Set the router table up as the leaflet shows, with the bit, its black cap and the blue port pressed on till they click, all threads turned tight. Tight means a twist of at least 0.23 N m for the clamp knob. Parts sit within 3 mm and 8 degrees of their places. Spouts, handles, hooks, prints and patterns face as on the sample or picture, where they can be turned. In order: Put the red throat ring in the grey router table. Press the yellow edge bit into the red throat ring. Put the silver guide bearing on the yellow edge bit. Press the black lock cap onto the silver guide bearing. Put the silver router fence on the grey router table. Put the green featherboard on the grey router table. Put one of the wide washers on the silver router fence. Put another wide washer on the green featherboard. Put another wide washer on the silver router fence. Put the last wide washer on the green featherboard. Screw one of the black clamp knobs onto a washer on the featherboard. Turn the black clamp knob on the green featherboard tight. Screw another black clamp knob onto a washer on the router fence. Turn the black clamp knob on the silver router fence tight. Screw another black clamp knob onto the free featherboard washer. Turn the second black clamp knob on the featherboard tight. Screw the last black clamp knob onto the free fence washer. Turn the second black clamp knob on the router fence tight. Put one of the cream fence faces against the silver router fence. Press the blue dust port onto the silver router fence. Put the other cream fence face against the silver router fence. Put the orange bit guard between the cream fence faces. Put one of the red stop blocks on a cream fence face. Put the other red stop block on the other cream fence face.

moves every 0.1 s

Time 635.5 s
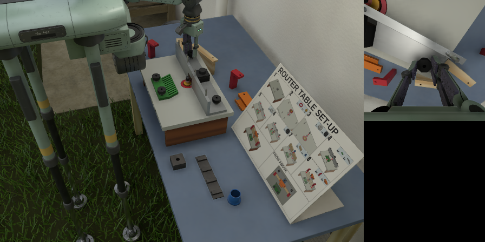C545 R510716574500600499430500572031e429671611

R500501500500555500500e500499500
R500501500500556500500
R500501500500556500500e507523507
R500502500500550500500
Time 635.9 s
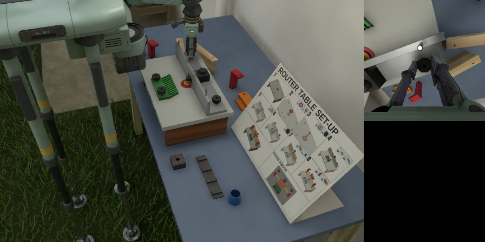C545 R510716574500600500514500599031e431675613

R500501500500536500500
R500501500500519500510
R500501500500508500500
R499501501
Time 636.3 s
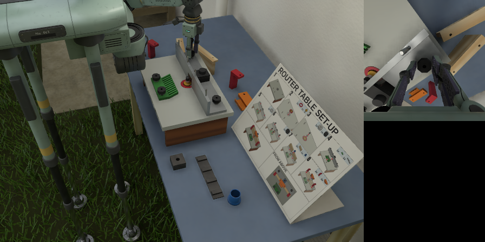C545 R510717574499600500539500592041e433680614

R499500501500500500500
R500500500500493500500
R501500500500473500500
R500500500500453500500e490476494
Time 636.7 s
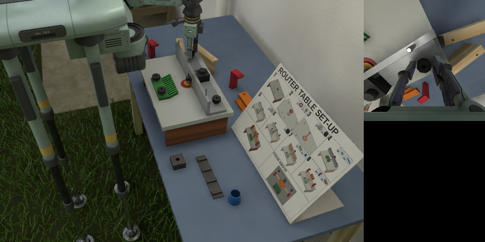C545 R510717574500600500513500599041e432679614

R500500500500445500500
R500500500500445500500
R500500500500444500500e489472490
R500499500500443499500
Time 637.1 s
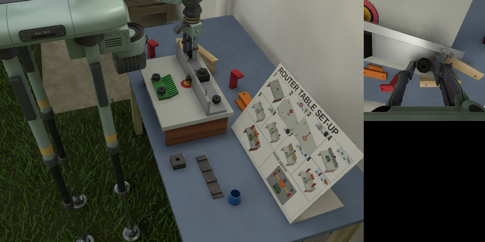C545 R510717574499600500444500583041e428666610

R500499500500444499500
R500500500500445500500e496486494
R500500500500443500500e499496498
R500500500500444500500e500498499
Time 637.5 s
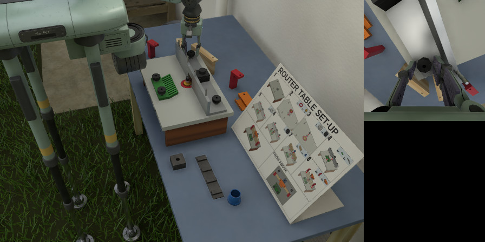C545 R510717574500600500401500515041e426659607

R500500500500443500500e499501501
R500500500500443500500e498497499
R500500500500445500500e499500500
R500499500500444500500e499500500
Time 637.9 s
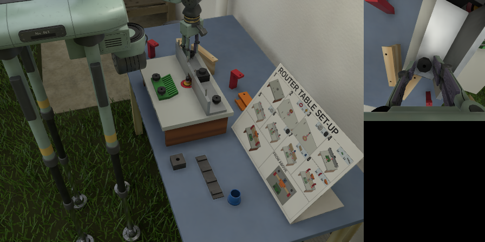C545 R510717574500600500428500430041e425659607

R500499500500443499500e499501500
R500500500500443500500e501502501
R500500500500443500500e501502501
R500500501500443500500e500498499
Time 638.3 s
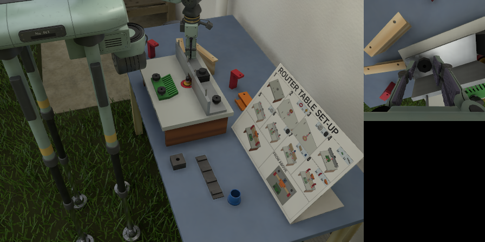C545 R510716574500600500505500400041e426659607

R500500500500444500500e500500500
R500500500500444500500e500497499
R500500500500443500500e500499500
R500500500500443500500e501504502
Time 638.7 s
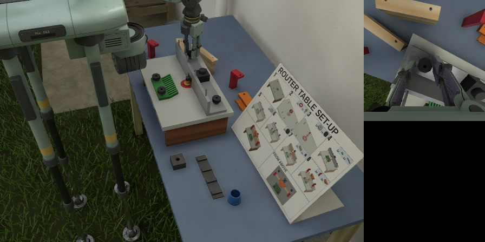C545 R510716574500600500577500436041e425658606

R500500500500444500500e501502501
R500500500500444500500e501500500
R500500500500444500500e500499500
R500500500500449500500e500500500
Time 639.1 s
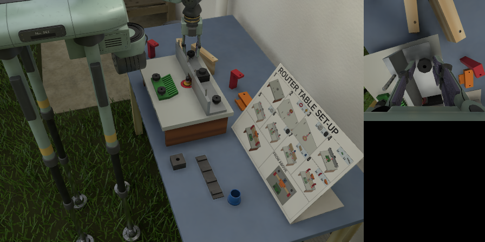C545 R510716574500600500599500512041e426659607

R500500500500465500500
R500500500500480500500
hold
R500500500500498500500
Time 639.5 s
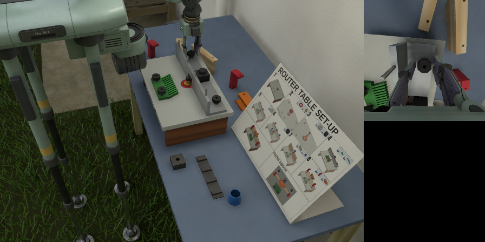C545 R510716574500600500593500538041e425657606

hold
hold
R500500499500500500487
hold
R500500500
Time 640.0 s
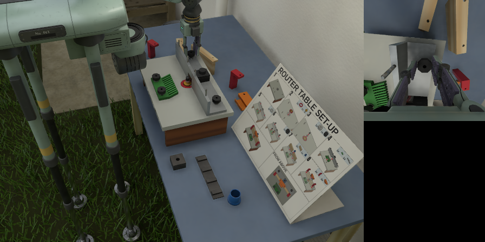C545 R510716574500600500592500538032e425657606

hold
R500500500500500500494
hold
R500500500500507500500
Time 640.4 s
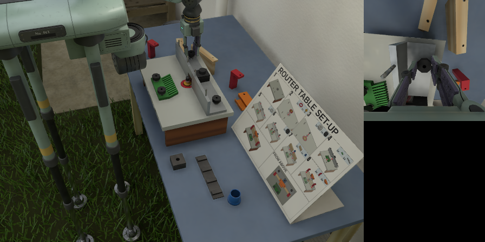C545 R510716574500600500592500538031e425657606

R500500500500528500500e504518508
R499500500500547500500
R499500500500555500500
R499500500500556500500
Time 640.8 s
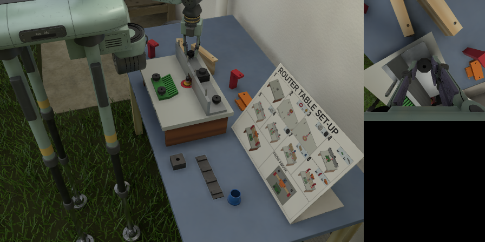C545 R510716574500600501598500482031e428666610

R499500500500556500500e504512504
R499500500500556500500e502507502
R499500500500555500500e501502500
R499500500500555501500e500499500
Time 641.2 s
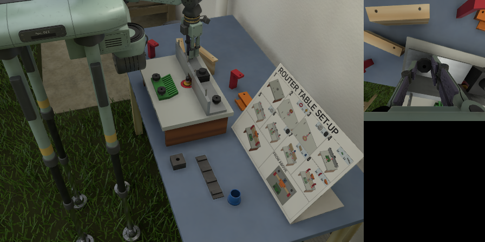C545 R510716574501600500545500411031e429670611

R499500501500555500500e501500499
R499500501500557500500e498499499
R499500501500556500500e501502500
R499500501501557500500e500501500
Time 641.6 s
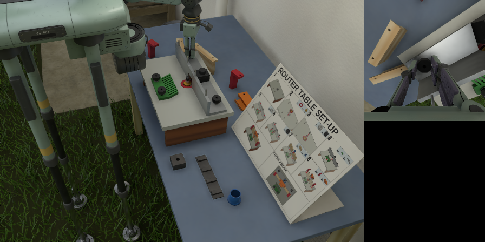C545 R510717574501600500465500406031e429671611

R499500501501556500500e501501500
R499500501501556500500e499498499
R499500501501555500500e499497499
R499500501501555500500e499500500
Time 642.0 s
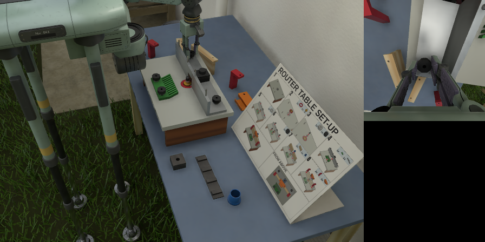C545 R510717574500600499412500453031e429671611

R499500501500556500500e498497499
R499500501500556500500e500501500
R499500501501556500500e500500500
R500500501500557500500e501503501
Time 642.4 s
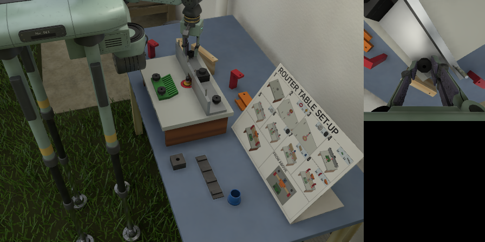C545 R510717574500600499406500534031e429671611

R500500501500555500500e499499500
R500500501500556500500e499496499
R500500501500555500500e499499500
R500500501500557499500
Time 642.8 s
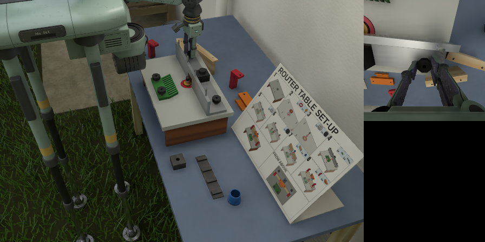C545 R510717574499600500461500592031e429671611

R500500501500556500500e506522507
R500500501500551500500
R500500501500536500500
R500500501500520500510
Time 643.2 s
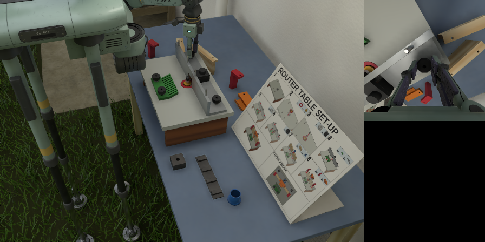C545 R510717574499600500532500595031e432679614

hold
hold
R500500500500500500500
R500500499500493500500
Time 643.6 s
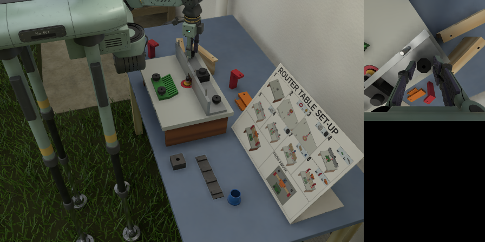C545 R510717574500600500535500594041e433680614

R500500499500473500500
R500500500500453500500e490476494
R500500500500445500500
R500500500500444500500
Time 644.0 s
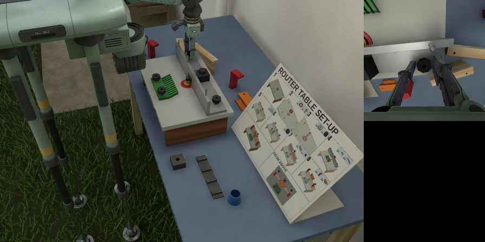C545 R510717574499600500470500595041e430672612

R500500500500443500500
R500500500500443499500e489470488
R500499500500444499500
R499499500500444500500e495487494
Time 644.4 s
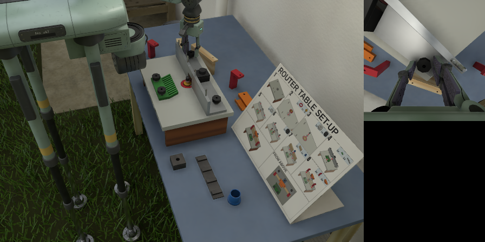C545 R510717574500600500409500542041e426660607

R500500500500443500500e498499499
R501500500500443499500e498499499
R500500500500444499500e499501500
R499500500500444500500e499498499
